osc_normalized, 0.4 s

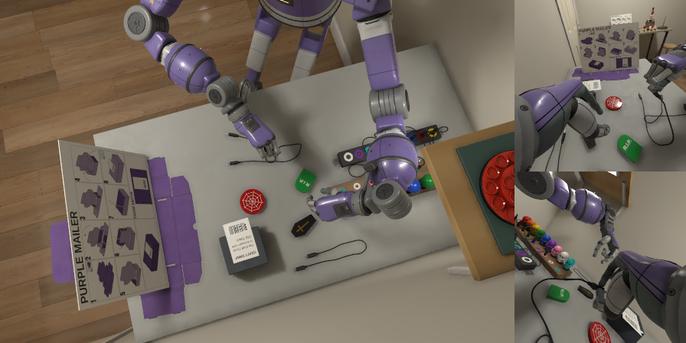R 453 137 146, 29 48 -83, 35 75 55, 0, tips 18 35 107, 19 55 108, 6 45 63, -10 44 56. L 518 299 179, -29 -34 -89, -79 62 2, 12, tips 15 -27 124, 15 -67 125, 7 -43 74, -10 -40 66. Base. Camera 746 213 1181, -22 -9 -97, -40 92 1

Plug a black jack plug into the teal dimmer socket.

[-0.016, -0.031, 0.024, 0.258, 0.169, -0.137, 1.00, 0.000, 0.000, 0.000, 0.000, 0.000, 0.000, 0.000, 0.000, 0.000, 0.000, 0.000, 0.000, -0.154, -0.197, 0.081, -0.055, -0.458, -0.322, 0.73, 0.000, 0.000, 0.000, 0.000, 0.000, 0.000, 0.000, 0.000, 0.000, 0.000, 0.000, 0.000, 0.000, 0.000, 0.000]
